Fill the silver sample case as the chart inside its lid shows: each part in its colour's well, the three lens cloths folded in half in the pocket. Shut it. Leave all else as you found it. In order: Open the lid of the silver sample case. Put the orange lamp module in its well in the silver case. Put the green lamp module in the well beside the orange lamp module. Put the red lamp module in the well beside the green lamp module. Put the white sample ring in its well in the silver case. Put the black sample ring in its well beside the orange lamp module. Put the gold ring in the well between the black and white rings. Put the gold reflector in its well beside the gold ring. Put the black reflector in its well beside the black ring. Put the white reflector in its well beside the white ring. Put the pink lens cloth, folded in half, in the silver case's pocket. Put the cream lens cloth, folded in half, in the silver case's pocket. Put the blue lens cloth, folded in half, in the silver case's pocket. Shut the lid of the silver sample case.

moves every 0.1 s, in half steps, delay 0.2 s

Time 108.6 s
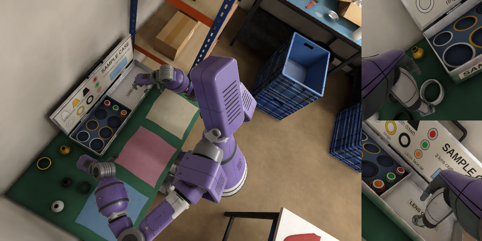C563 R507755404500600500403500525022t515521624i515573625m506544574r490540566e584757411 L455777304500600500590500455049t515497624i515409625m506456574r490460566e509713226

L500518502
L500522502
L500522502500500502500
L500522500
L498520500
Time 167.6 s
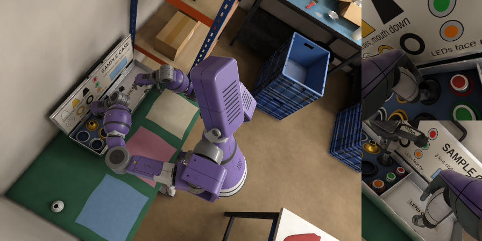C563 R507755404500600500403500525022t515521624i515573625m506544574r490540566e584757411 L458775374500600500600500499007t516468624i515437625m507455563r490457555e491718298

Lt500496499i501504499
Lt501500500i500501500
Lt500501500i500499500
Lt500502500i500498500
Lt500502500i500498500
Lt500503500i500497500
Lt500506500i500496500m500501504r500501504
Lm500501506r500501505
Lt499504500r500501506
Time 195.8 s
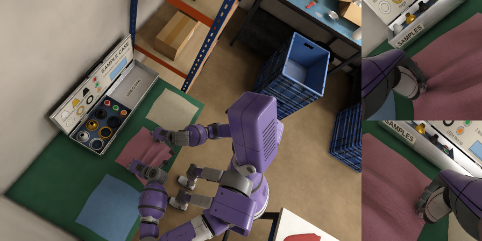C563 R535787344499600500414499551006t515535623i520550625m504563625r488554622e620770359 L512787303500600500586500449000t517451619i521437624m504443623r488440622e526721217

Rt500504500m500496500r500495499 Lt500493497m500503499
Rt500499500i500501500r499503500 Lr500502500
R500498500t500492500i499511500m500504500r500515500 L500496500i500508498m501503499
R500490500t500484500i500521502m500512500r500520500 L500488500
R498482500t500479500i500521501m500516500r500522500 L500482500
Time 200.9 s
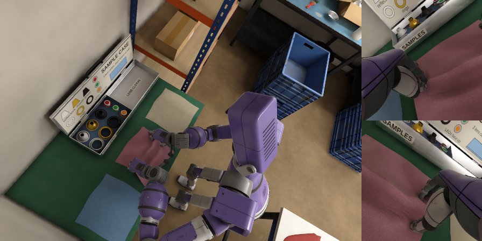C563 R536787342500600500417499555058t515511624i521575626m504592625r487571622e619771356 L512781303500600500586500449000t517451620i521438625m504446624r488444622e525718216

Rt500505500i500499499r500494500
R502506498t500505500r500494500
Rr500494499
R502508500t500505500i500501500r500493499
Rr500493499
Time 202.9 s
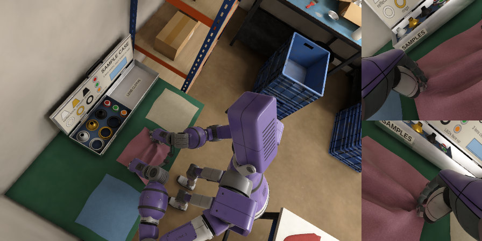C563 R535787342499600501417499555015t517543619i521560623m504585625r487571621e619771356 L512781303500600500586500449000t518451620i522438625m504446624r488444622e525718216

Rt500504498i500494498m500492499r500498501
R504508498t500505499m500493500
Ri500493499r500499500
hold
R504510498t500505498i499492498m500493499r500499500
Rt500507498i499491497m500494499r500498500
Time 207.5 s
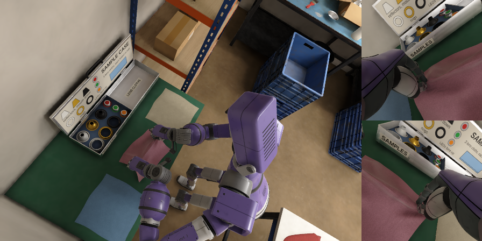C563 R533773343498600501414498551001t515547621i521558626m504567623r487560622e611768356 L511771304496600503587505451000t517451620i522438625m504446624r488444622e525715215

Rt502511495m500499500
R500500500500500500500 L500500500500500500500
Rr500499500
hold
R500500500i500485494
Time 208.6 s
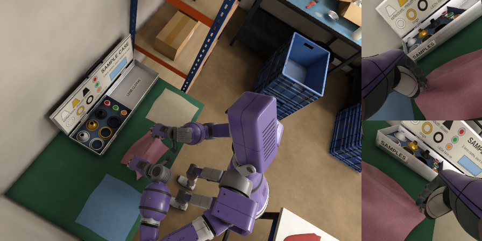C563 R532769343496600503414495550000t514549620i521556625m504566623r487558622e609768357 L510768304495600503587506451000t517451620i522438625m504446624r488444622e524714215

R494468504505498508500e485490511 L494468502502500506500
R492466505505500508500e485490513 L494468502502498506500
R490468507505500508500t504507497e485490509 L492470505502498506500
R488468507505498508500t503487505i500502501m500503502r500499500e482492505 L488470507504500506500
R492478505502498506500t503491505i500499501m500499502r500495500e488496505 L492480505502500504500
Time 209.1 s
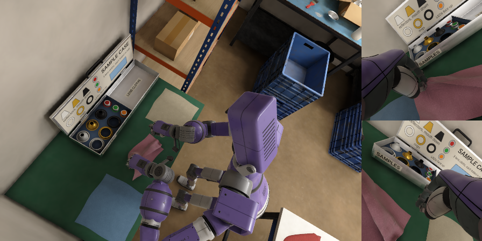C563 R530760345488599507414486549000t512551619i521552624m504565623r487558622e605765359 L508759305488599506587513453000t518451620i522438625m504446624r488444622e524711215

R496490502i500498501 L496490502
Rt502499502m500496500r500495500
Ri500497500m500495500r500496500
R500500500m500495500 L500500500
Rm500495500
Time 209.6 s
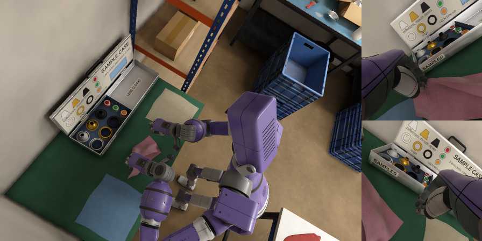C563 R529757345485599508414483548001t514542624i521552626m504563625r487552622e603765360 L507756306487599507587515453000t518451620i522438625m504446624r488444622e524710215

R500508498500500498500m500495500
R498516496498502496500m500495500
R496528494496504494500m500495500
R494538494495506492500m500495500
R496546494495506490500i499498499m500499500
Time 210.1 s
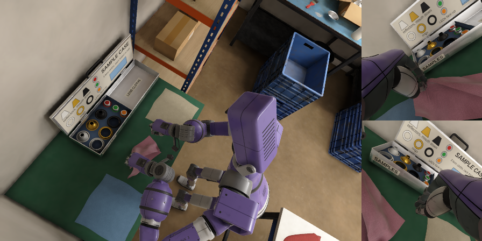C563 R528760345488599507414486549000t514542625i521552626m504555625r487551622e604765359 L507756306487599507587515453000t517451620i522438625m504446624r488444622e524710215

R493548492493506490500t501505498i499496498m500500499
R493546490493506492500
R493548490495506490500
R495548492495506492500i500496499
R496548494496504494500
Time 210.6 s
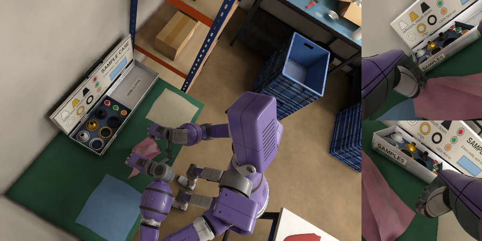C563 R527773342497600502416496555000t514543624i521552626m504554625r487551622e606767354 L507756306487599507587515453000t517451620i522438625m504446624r488444622e524710215

R498546496
R498542496e516506503
R498532496
R500522498
hold
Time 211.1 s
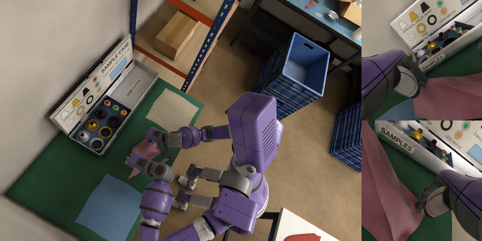C563 R526784341500600500417500556000t514543624i521551626m504554625r487551622e609769353 L507757306487599507587515453000t517451620i522438625m504446624r488444622e524711215

hold
Rt502511496i499490496m500498499r500496500
Rt503519493i498486494m500495498
Rt504521492i498485494
R500502500
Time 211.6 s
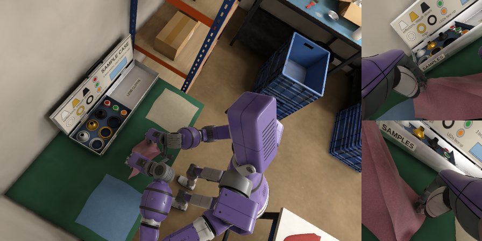C563 R526786341500600500417500556000t513544623i521550626m504553624r487548622e610769353 L507756306487599507587515453000t517451620i522438625m504446624r488444622e524711215

R500504500
R500504500t505518492i499485494
R500504500t505516493i499487495
R500504500t505519492i499486494
R500504500
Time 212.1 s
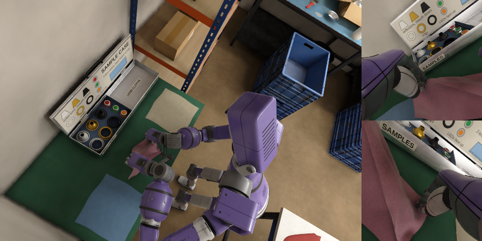C563 R526787341500600500417500556000t512545623i520550625m504553625r487547622e611770353 L507756306487599507587515453000t518451620i522438625m504446624r488444622e524711215

Rm500495498
Ri496493497
Ri496494497
Rm501495498
Ri497492497
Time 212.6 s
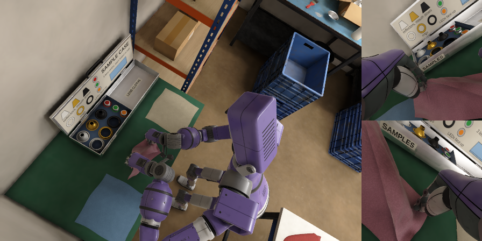C563 R526787341500600500417499556000t512548623i523544623m503553625r487547622e611770353 L507756306487599507587515453000t518451620i522438625m504446624r488444622e524711215

hold
hold
hold
hold
hold
hold
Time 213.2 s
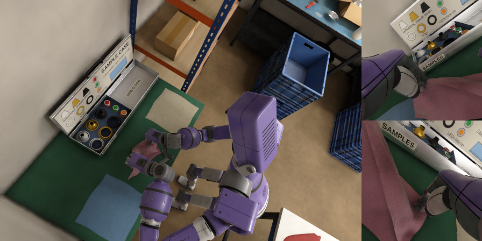C563 R526787341500600500417499556000t512549622i523544623m504554625r487547622e611770353 L507756306487599507587515453000t518451620i522438625m504446624r488444622e524711215

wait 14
R494502506 L498504502
R489502511 L496508502500502498500
R487502515 L494510502
R487502515 L494510502498500498500
R487502515e491492513 L496508504498500498500
R487502515e489490519 L496508504500502498500
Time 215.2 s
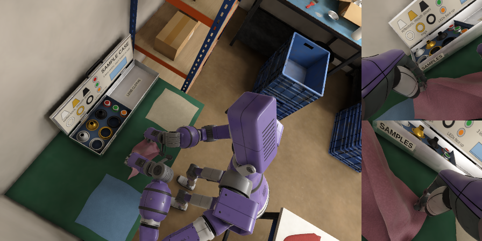C563 R524787343500600500417500556000t513549623i523544623m504553625r487547622e609769354 L506758306488599507587514452000t518451620i522438625m504446624r488444622e523711215

R487502515e489490523 L496510504500502498500
R487502515e489490523 L494510502
R487502515e489490523 L494510502498502498500
R487502513e489488521 L496510504
R487502513e489488521 L496510504500502498500
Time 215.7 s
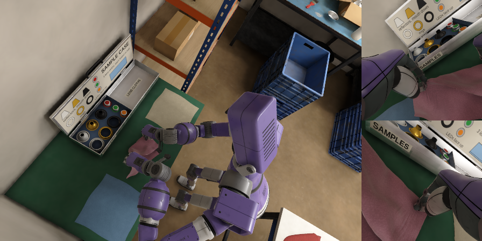C563 R521787347500600501417500556000t513549623i523544623m504553625r487547622e607767359 L505760307489599506586512451000t517451620i522438625m504447624r488444622e523712216

R487502515e491488519 L496508504500502496500
R487502515e493492513 L494510502
R487502515e493494509 L494508502
R487502515 L496510502498500498500
R487502515 L496510504498502498500
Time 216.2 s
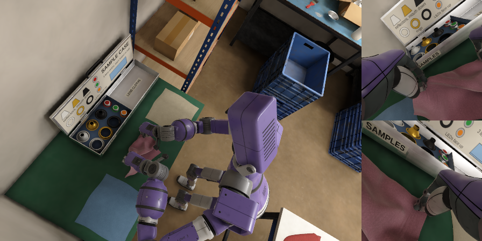C563 R517787351500600500417500556000t513549623i523544623m504553624r487547622e604764364 L504763308492600505586510450000t517451620i522438625m504447624r488444622e523712217

R487502515 L494510504500502498500
R487502515 L494510504500502498500
R487502515 L496508504
R487502515 L496508504498500498500
R487502515 L494510502498500498500
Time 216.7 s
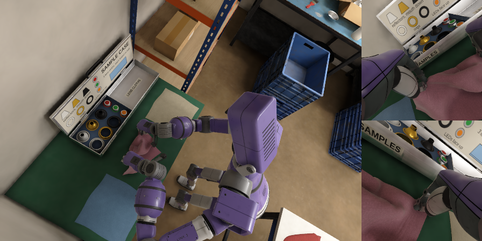C563 R514787354500600500417500556000t513549623i523544623m504553624r487547622e602762365 L503766309494600504585508448000t517451620i522438625m504447624r488444622e523713218

R487502515 L494510502500502498500
R487502515 L496510502500502498500
R489502513 L496508502
R493502509 L498506504500500498500
L498502502
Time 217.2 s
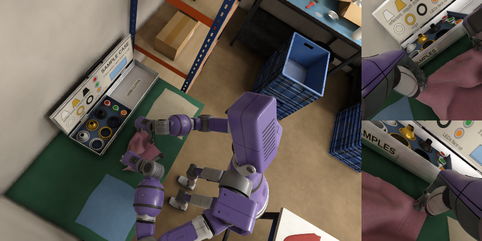C563 R511787358500600500417500556000t513549623i523544623m504553624r487547622e600761366 L502768309495600503585506447000t517451620i522438625m504447624r488444622e522714219

hold
hold
hold
hold
hold
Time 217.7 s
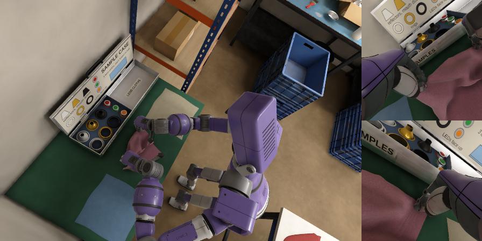C563 R511787358500600500417500556000t513549623i523544623m504553624r487547622e600761366 L502768309496600504585505447000t517451620i522438625m504447624r488444622e522714219

hold
hold
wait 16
R500492500
R502482500500498500500
R508466493500496500500
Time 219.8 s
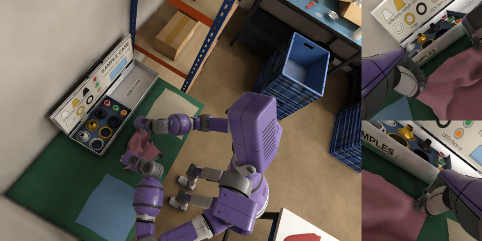C563 R511787358500600500417500556000t513549622i523544623m504553625r487547622e600761366 L502768309496600504585505447000t517451620i522438625m504447624r488444622e522714219

R517458487500494500500
R530468476500492500500
R542486467500492500500
R548494461500494500500t504506498i498500500m500497499r500504500e528512500
R547498459500494500500t502500500i499504501m500499500e528512500
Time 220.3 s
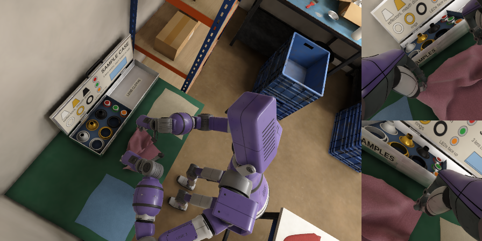C563 R515779354499600500415499552000t513549622i523544623m504554625r487547622e602762367 L502768309496600504585505447000t517451620i522438625m504447624r488444622e522714219

R549498459500494502500t502497501i500505502m499500500
R551500459500494500500t502497501
R547500459500494500500t502498500m500499500
R543502457500494500500i501503501
R531508450t501498500
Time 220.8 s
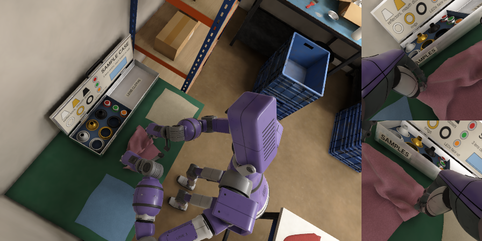C563 R529778344498600501412498547000t511547623i522546624m503555626r487551622e610765365 L502768309496600504585505447000t517451620i522438625m504447624r488444622e522714219

R518516445500498500500
R507524447t501499500i502503501
R501528456m500499499
R500528474
R501524490e506502502
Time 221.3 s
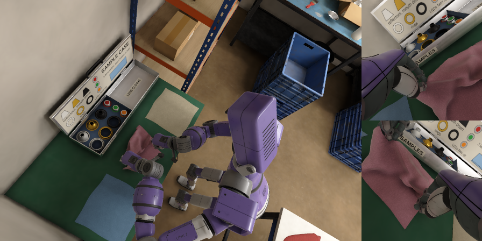C563 R535781331497600501411497545000t511547622i522546624m503555626r487551622e612768360 L502768309496600504585505447000t517451620i522438625m504447624r488444622e522714219

R500514500i501504502
Rt500499500
hold
hold
Ri501503501
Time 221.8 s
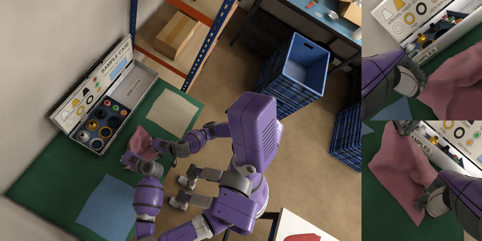C563 R534786328497600501411497545000t512547622i523546624m503555625r487551622e613769358 L502768310496600504585505447000t517451620i522438625m504447624r488444622e522714219

R500502500
R500504500
R500506500
R500506500m501499500
Rt501507498i499493498m501497499r500496500
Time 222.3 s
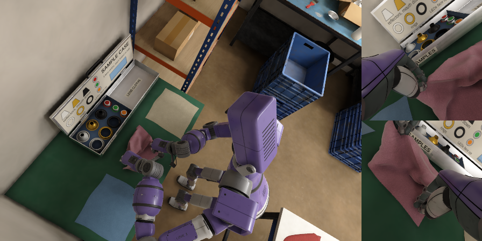C563 R534786328498600501411497545000t512546622i524549625m503555625r487551622e613769358 L502768309496600504585505447000t517451620i522438625m504447624r488444622e522714219

R500506500t503514495i498489496m501495498
R500506498t503517493i497488495m501494497
Rt503516493i496491496
Ri496493497
hold
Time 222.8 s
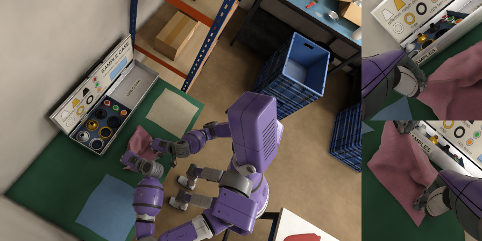C563 R534787328497600501411497545000t513550621i524543623m504554625r487547622e614769359 L502768309496600504585505447000t517451620i522438625m504447624r488444622e522714219

R502504498t503513494
R508504497
R514504499
R520504499t504514494i495493496
R522504501i495493496
R522506501i496493497
R522506501i496494497
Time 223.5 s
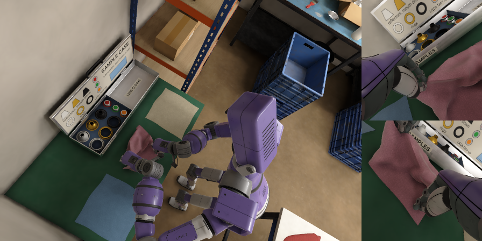C563 R536787328497600501411497545000t513550621i524543623m504555625r487547622e615769359 L502768309496600504585505447000t517451620i522438625m504447624r488444622e522714219

R522506501m500492497
R522506503
R522506503i497492496
R522506501m501492497
R522506501
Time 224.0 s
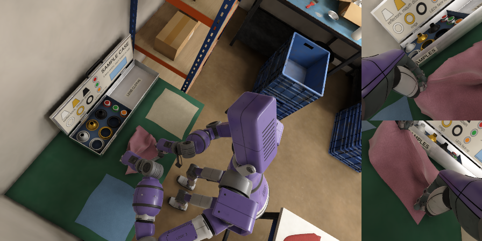C563 R541787328497600501411497545000t513552621i522544623m503556625r487547622e620770360 L502768309496600504585505447000t517451620i522438625m504447624r488444622e522714219

R522506501i496494497
R522506501
R522506501
R524506502i497492496
R522506503
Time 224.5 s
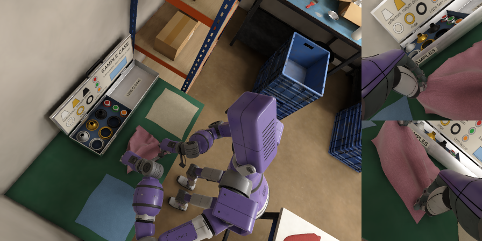C563 R547787329497600501411497545000t512552621i522544623m504556625r487547622e624770361 L502768309496600504585505447000t517451620i522438625m504447624r488444622e522714219

R522506501i499491496
R522506501
R516508501t508512495
R510508501
L500500500
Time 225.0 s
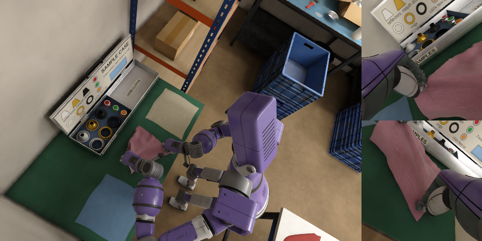C563 R551786329496600501411496545000t509552620i518544623m503558626r487547622e628771362 L502768309496600504585505447000t518451620i522438625m504447624r488444622e522714219

hold
hold
R506506502e498498506
R506498502
R504492502
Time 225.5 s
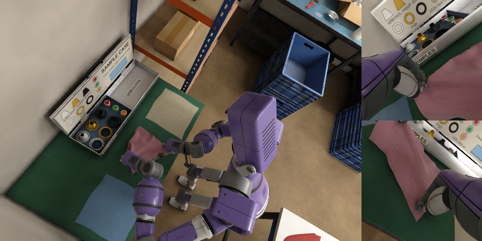C563 R552786329496600501410496544000t509552621i518544623m503558626r487547622e628770363 L502769309496600504585505447000t518451620i522438625m504447624r488444622e522714219

R500490500
hold
hold
hold
R494500502t507508497i502494497m501494497r500504501
R486498507500502500500t504484505i503512504m500513502r498520504 L502502500500502500500
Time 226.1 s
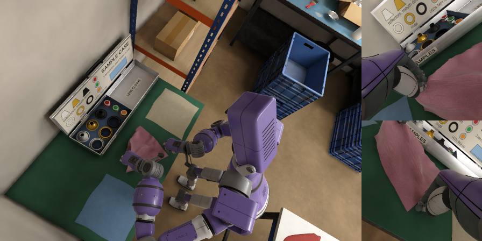C563 R552785329497600501411497545000t509552621i518544623m503557626r487547622e627770363 L502768309496600504585505447000t517451620i522438625m504447624r488444622e522714219

R479494511500504500500t500454505i503543505m499530502r499544503 L504504498
R473492516500506498500t501446503i503551503m499542500r500544500 L504506498498502500500
R465490520500506498500t503454499i501539500m500531498 L504506498498502500500
R463490520500506500500i500523497m501517497r502513497 L504506498500504500500
R463490520500506500500i499513497r501508498 L506506496
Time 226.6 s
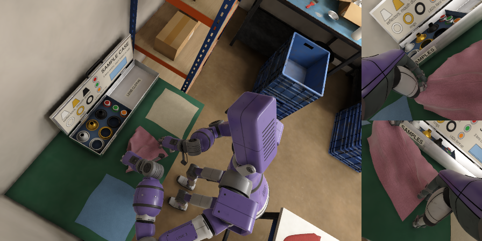C563 R546783332498600501412498548075t512502625i523588629m503596627r486594624e622770362 L503769309496600503584505446000t518451620i522438625m504447624r488444622e523714219

R463490520500506498500t501497500r501505498 L506506496500502500500
R463490520500506498500t501499500i499503499e468490504 L504504498498502500500
R463490520500506500500i499502499e468488506 L504504498498504500500
R465490520500506500500t501500500 L504506498
R469492518500506500500 L504506496500502500500
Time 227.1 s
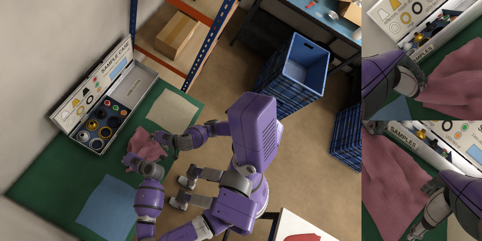C563 R537781337500600501415499552093t514492624i522599626m504601626r488601622e615768362 L504770308496600502583505444000t518451620i522438625m504447624r488444622e523715218

R477494516500504500500 L504502498
R485496509500502500500 L502502500
R492498505 L502502500
hold
hold
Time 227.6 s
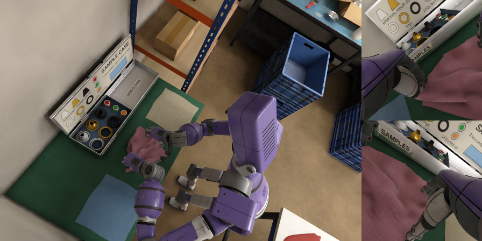C563 R531779341500600500417500556092t515492624i521597627m504601626r488601621e609766362 L505772308496600502582505443000t517451620i522438625m504447624r488444622e524715217

R500500500
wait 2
R498504498500502500500t500504500i500503498m500497499r500496500 L500500500500504500500
R498508498500506500500i500502498m500496499 L498500498500506500500
R496514496500508500500 L498500496500508500500
R494520496500510500500t500501500 L498498496502510500500
R492522495500510502500i500504498 L498498496500510500500
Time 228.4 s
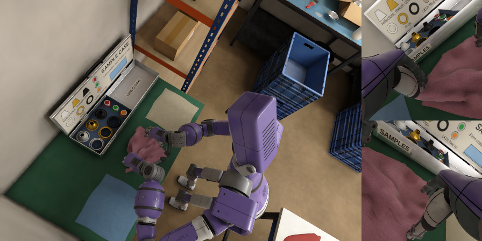C563 R530780341500600500418500558086t515496624i521595627m504598625r488598621e609767361 L505772307496600502580505440000t517451620i522438625m504447624r488444622e524714216

R492520495500510502500 L498500496500510500500
R494516496500508500500t500504501i500507498m500498501 L498500496500508498500
R496510498500506500500t500509502i500504499m500497501 L498500496500506498500
Rt500499500i500504498m501500500
R500502500m500501500
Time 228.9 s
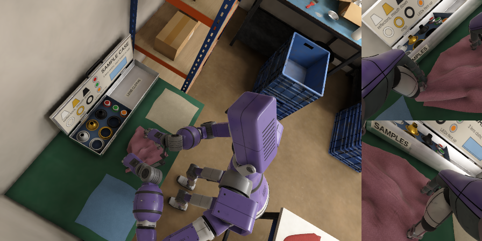C563 R528785340500600500424499564083t515498625i521596627m504597625r488597621e608768357 L504771307497600503575505434000t517451620i522438625m504447624r488444622e525713213

Rt500495499
hold
Ri501504498
R500502500
R500506500t500506501i500505499m500498500
R500508500t500515501i500501500m500496500
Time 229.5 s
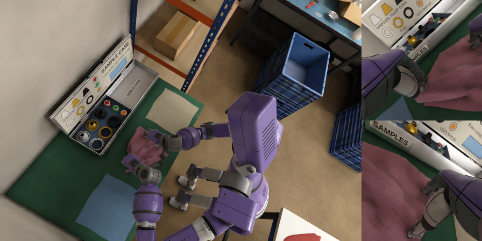C563 R528786340499600500424499565084t515497625i521595627m504597625r488597621e609768357 L504771306497600503574504433000t517451620i522438625m504447624r488444622e525713213

R500506500t501523501i500495501m500493500r500498500
R500508500r500497500
Rt501514500r500496500
R500508502502502500500t501508500i500498500r500496500
R500506502t501504500i500500499m501500500
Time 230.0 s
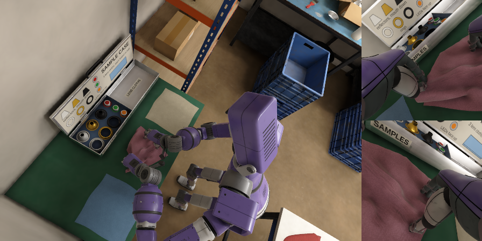C563 R528786340499600500424499565071t514507626i521594627m504591625r488595621e609768357 L504771306497600503574505433000t517451620i522438625m504447624r488444622e525713213

Rt501501500i500501499
Rt501500499i500502499m500501500r500499500
Rt500499499i500503499r500498500
hold
Rt500504500i500498500m500498500r500497500
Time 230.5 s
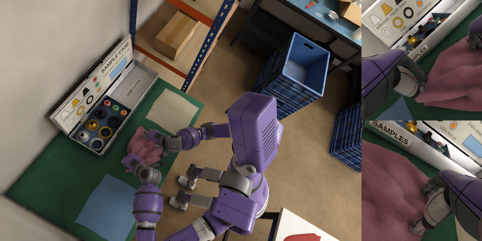C563 R528787340500600501424499566071t515506625i521595626m504590625r488592621e609768357 L504771306497600503574504433000t517451620i522438625m504447624r488444622e525713213

R500506500t501516500i500490501m500495500
Rt502529497i499483501m500491499r500498500
Rt502532495i499484500m500490499r500498500
Rt502526496m500492499r500496500
Rt501509498i500489498m500491500r500491500
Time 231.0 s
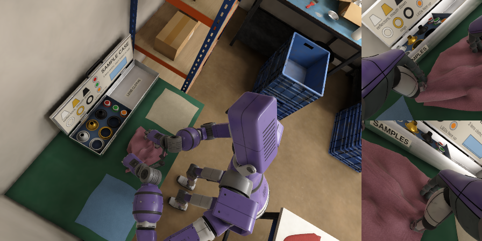C563 R528787340499600501424499566042t516526623i521585627m504582625r488588621e609768357 L504771306497600503574504433000t517451620i522438625m504447624r488444622e525713213

Rt500497501i500492498m500493500r500488500
Rt499495502m500493500r500488500
Rt499495502i500495500r500490500
Rt499495501i500497500
Rt499495501r500496500
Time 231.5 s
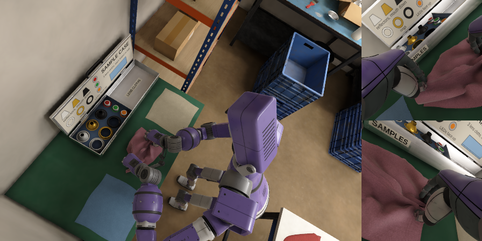C563 R528787340499600501425498566028t516532622i520578625m504572624r488573621e609768357 L504771306497600503574504433000t517451620i522438625m504447624r488444622e525713213

R502506498m500499501
Rt499496501
Rt499495501i500498500
Rt499492501i501500500m500502500r500502500
Rt499487501i501502500m500507500r499508500
Rt499484501i500503500m500510500r500511500
Rt500484502m500509501r500509500
Rt500484502i500503501m500507501
